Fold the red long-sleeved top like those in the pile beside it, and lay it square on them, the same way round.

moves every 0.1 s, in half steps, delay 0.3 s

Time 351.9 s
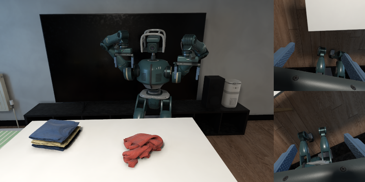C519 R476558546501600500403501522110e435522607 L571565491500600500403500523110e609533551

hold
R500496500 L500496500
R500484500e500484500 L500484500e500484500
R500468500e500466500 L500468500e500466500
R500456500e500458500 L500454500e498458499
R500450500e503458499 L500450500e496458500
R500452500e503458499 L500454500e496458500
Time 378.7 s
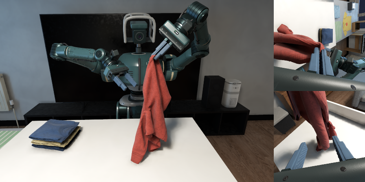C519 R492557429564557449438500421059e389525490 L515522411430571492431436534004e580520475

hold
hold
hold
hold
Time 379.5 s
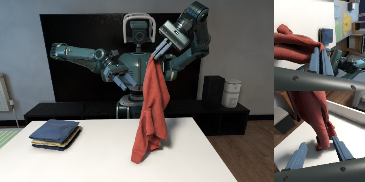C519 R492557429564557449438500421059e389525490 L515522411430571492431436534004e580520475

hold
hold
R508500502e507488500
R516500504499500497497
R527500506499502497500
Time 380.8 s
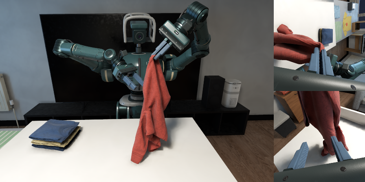C519 R504557431565555447437500423054e397519486 L515522411430571492431436534004e580520475

R535500499498502499495
R534498497498502496500
R533500494498502496500
R528502495
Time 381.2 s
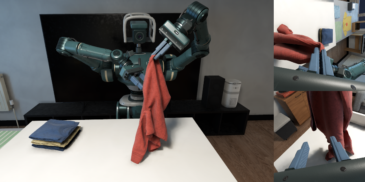C519 R512558432565553445436500424045e406517481 L515522411430571492431436534004e580520475

R520500498498500499500
R510500499
hold
hold
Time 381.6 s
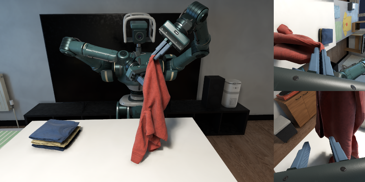C519 R519558431565551444435500424045e411517477 L515522411430571492431436534004e580520475

hold
R502500497
R508500491500500500496
R512502486
R514500483
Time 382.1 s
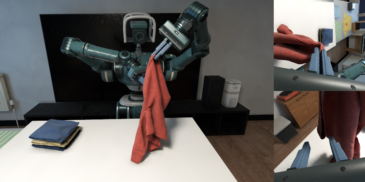C519 R520558430566550444435500424045e412517477 L515522411430571492431436534004e580520475

R515500481
R516500479500500500496
R518502480e522496494
R517502482
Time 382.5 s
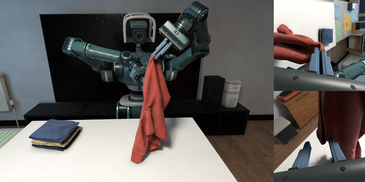C519 R523558426566550444435500424041e415517475 L515522411430571492431436534004e580520475

R512500486
R507500488 L500498500
hold
hold
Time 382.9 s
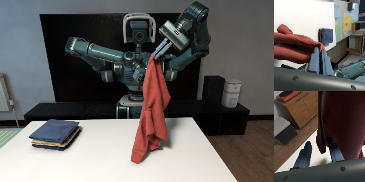C519 R527558423566550444435500424037e419517473 L515522411430571492431436534004e580520475

R502500501500500500489
hold
hold
hold
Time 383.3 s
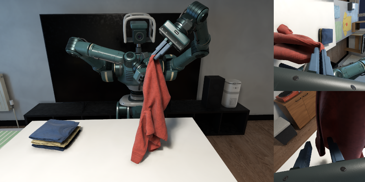C519 R527558422566550444435500424034e420517473 L515522411430571492431436534004e580520475

R500500500500500500490
hold
hold
hold
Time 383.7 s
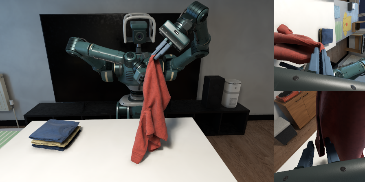C519 R527558422566550444435500424017e420517473 L515522411430571492431436534004e580520475

R500500500500500500492
hold
hold
hold
R499500502500500500495
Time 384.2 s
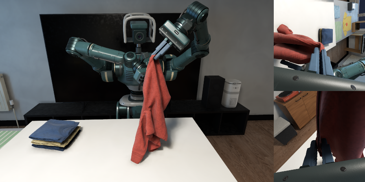C519 R527558422566550444435500424005e420517473 L515522411430571492431436534004e580520475

hold
hold
hold
hold
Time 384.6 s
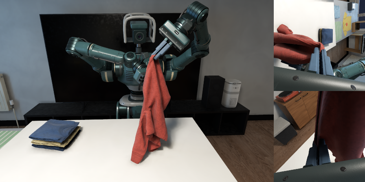C519 R527558422566550444435500424003e420517473 L515522411430571492431436534004e580520475

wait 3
R492496509501502498500 L500500500501500503500
R485490519504504498500 L499498502502498504500
R476482530506506497500 L498498503504496505500
R471478539507508495500 L498496503504494505500
R467476541507510495500 L499496502505494507500
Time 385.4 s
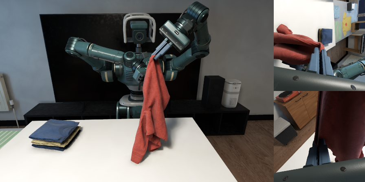C519 R526557424565550443434502425003e418517474 L515522411429570492432434532004e581521475

R469474538509510496500 L499496502505494507500
R473470535510508494500 L499496502505494507500
R477468533510508494500 L499494502505494507500
R479466529509508496500e481480529 L498494503505494507500
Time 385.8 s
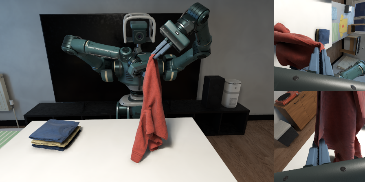C519 R519552433563551442429509430003e411514480 L515521412426567491434430527004e583521476

R480464528509508496500 L498494503507492508500
R479460525510508494500 L501490503506492510500
R480456523510506494500 L501486503505494512500
R484454521509506496500 L499484502505494512500
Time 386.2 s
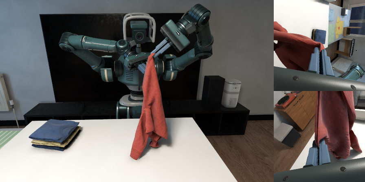C519 R514544439562553442425516436003e406510486 L514520412423563490436425520004e586522476

R485450522509506496500 L499480502506492510500
R485448519509508496500 L501478503506492510500
R486448517509508496500 L500476504506492510500
R488448516510506494500e498486520 L500476504505492512500
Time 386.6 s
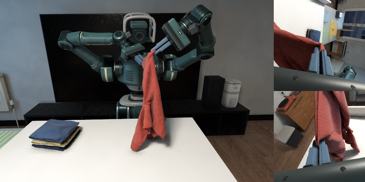C519 R510534445561555443423524441003e403509491 L514517413419557488442420513004e588523477

R491448516508506493500 L501474503505492512500
R494448515506506494500 L501474503503492511500
R495448513503504495500 L499472502502492508500e506488510
R498446512501504494500 L499470502502492508500e503486511
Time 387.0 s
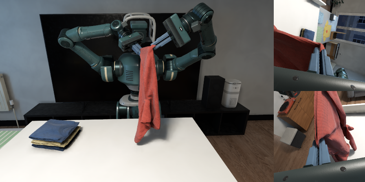C519 R507522448560557444421531447003e402506495 L514511414415551485448415506004e590522479

R496446511500504493500 L499468502501492510500
R496446511500504493500 L501466503501492510500
R497446510501504494500 L501462503501492510500
R499444511501502494500 L501460503501492510500
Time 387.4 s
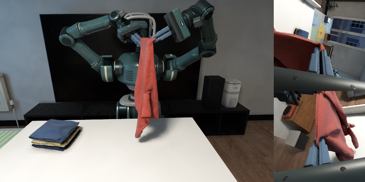C519 R506511451561555443421535450003e403504497 L514505414413545481454411502004e592520481

R499444511500502493500e508486514 L501458503501492510500
R498444508500504493500e509484517 L500458504501492510500
R498444508500504493500e512484511 L500458504501492510500
R499454506501502494500e509488508 L500464500500494507500
